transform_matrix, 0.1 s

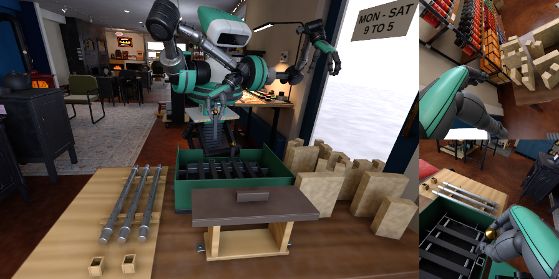R 342 -158 245, 33 -10 -94, -30 -95 0, 3, tips 15 33 124, 16 59 126, 7 45 63, -10 42 56, -22 41 51. L 352 362 426, 1 1 -100, -100 0 -1, 96, tips 15 12 123, 21 -106 124, 4 -106 125, -13 -107 122, -28 -104 102. Base. Camera 996 -485 455, -84 39 -38, 41 91 4
right matrix: 0.894 -0.298 0.334 0.342 -0.280 -0.954 -0.103 -0.158 0.349 -0.002 -0.937 0.245; gripper: 0.003; thumb: 0.015 0.033 0.124; index: 0.016 0.059 0.126; middle: 0.007 0.045 0.063; ring: -0.010 0.042 0.056; little: -0.022 0.041 0.051
left matrix: 0.005 -1.000 0.006 0.352 -1.000 -0.005 0.006 0.362 -0.006 -0.006 -1.000 0.426; gripper: 0.096; thumb: 0.015 0.012 0.123; index: 0.021 -0.106 0.124; middle: 0.004 -0.106 0.125; ring: -0.013 -0.107 0.122; little: -0.028 -0.104 0.102
base: 0.000 0.000 0.000

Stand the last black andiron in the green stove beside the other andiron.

right matrix: 0.899 -0.290 0.328 0.322 -0.273 -0.957 -0.096 -0.150 0.342 -0.003 -0.940 0.221; gripper: 0.000; thumb: 0.017 0.051 0.118; index: 0.019 0.041 0.119; ring: -0.011 0.042 0.056; little: -0.021 0.041 0.051
left matrix: 0.005 -1.000 0.005 0.352 -1.000 -0.005 0.005 0.363 -0.005 -0.005 -1.000 0.426
